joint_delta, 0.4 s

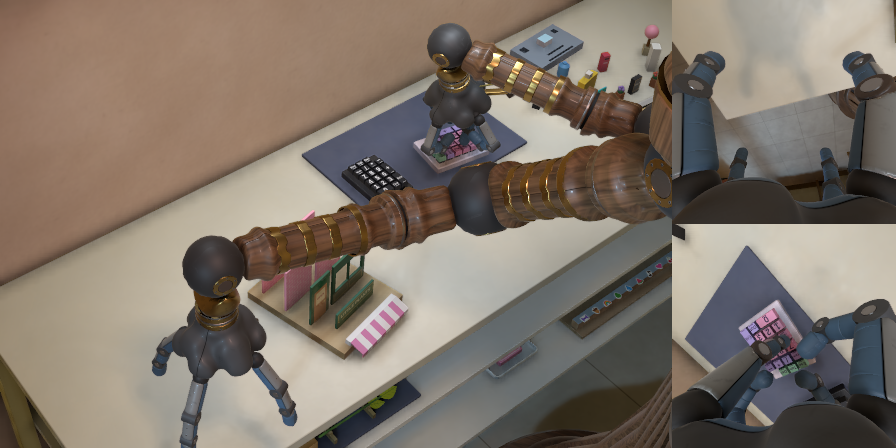R joints 90 15 -85 100 0 -107 -68, 500 -458 65, -13 -26 -96, 44 85 -29, 15, tips 0 0 179, 34 0 132, 0 34 132, -34 0 132. L joints -42 45 87 98 -45 -98 39, 629 359 158, 0 0 -100, 0 -100 0, 195, tips 0 110 179, 110 0 179, 0 -110 179, -110 0 179. Torso joints 531. Base. Camera 151 1156 1469, 25 -65 -72, -92 -39 3

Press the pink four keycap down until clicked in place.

R494498501462498533503499t500501500i500500500m500500500r500500500 L503501497493498503504500 B500500500
